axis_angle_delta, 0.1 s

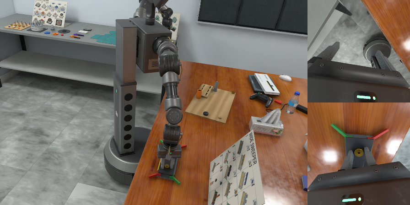R -124 -787 49, 0 0 -100, -96 28 0, 34. L 401 477 192, 0 0 -100, 0 -100 0, 110. Base. Camera -580 -1585 975, 35 78 -53, 93 -36 7

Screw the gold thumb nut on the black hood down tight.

right position: 0.0 0.0 0.1; rotation: 0.00 0.00 1.00 27.8
left position: 0.0 0.0 0.0
base: 0.0 0.0 0.0
